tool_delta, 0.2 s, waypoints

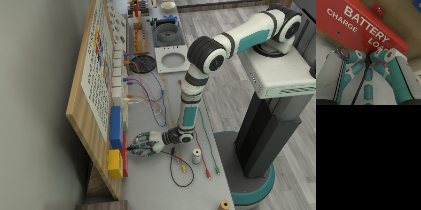R -158 964 557, -94 34 -8, 2 29 96, 25, tips 0 -22 146, 18 -6 145, 12 16 145, -11 16 145, -18 -6 145. Base. Camera 1059, -4 76 65, 100 5 0

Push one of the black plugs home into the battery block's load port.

R503499494500499500522t500491501i512496502m506509501r492511501l488497501 B499499500
